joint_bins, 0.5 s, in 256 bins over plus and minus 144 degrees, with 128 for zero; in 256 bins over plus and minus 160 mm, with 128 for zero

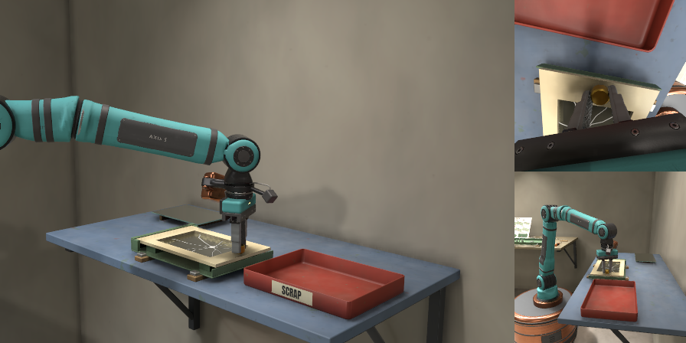R joints 26 10 92 0 77 -149, 691 -307 64, 0 0 -100, -84 -54 0, 27. Base. Camera -182 -1445 492, 62 76 -17, 78 -63 1

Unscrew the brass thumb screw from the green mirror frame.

128 128 128 128 128 122 0 128 128 128
